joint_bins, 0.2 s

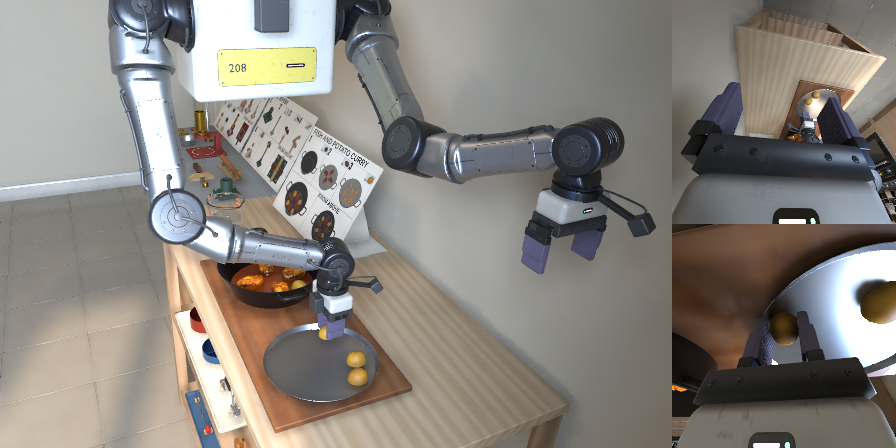R joints 27 4 -87 75 28 -75 -12, 289 68 39, 0 0 -100, 100 2 0, 32. L joints 54 -8 20 62 -23 -112 -15, 665 258 387, 0 1 -100, 0 -100 -1, 94. Torso joints 760. Base. Camera 1157 -384 786, -79 41 -45, 44 90 5

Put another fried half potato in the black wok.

129 130 129 136 129 123 129 79 128 128 128 128 128 128 128 255 128 128 128 128
